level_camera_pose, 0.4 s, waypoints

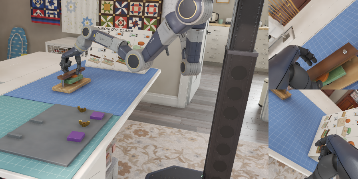R 163 272 1505, 0 100 0, -96 0 28, 72, tips 15 -12 123, 15 105 124, 6 43 75, -9 41 66, -21 39 60. L -300 350 1247, -1 100 0, 95 1 -32, 47, tips 15 -16 124, 24 -77 126, 6 -78 126, -10 -40 64, -21 -39 59. Base. Camera 435, 2 32 95, 100 -6 0
R541568626500600500404500528072t500500500i500500500m500500500r500500500l500500500 L425587562499600500595501468047t500500500i500500500m500500500r500500500l500500500 B500500500

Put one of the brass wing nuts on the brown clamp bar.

Ri500500501m500501500 L425579562499600500595501468047i500499500m500499500r500500502
